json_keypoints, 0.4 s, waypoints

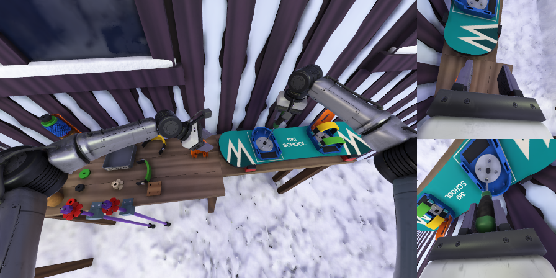R 617 -361 228, 0 0 -100, 42 91 0, 29. L 536 -35 207, 0 -71 -71, -100 0 0, 50. Base. Head -6 55. Camera 232 -8 662, 57 -6 -82, -11 -99 0
{"right": {"points": [616.5, -361.6, 347.8, 606.6, -383.5, 227.8, 627.1, -339.3, 227.9]}, "left": {"points": [535.9, 49.8, 292.1, 501.2, -35.1, 207.2, 571.3, -34.8, 207.2]}, "base": [0.0, 0.0, 0.000], "head": [-0.107, 0.960]}

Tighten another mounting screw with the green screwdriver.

{"right": {"points": [617.8, -361.4, 348.2, 623.0, -370.4, 228.2, 613.0, -352.7, 228.2]}, "left": {"points": [535.9, 49.8, 292.2, 501.2, -35.2, 207.4, 571.4, -34.9, 207.4]}}
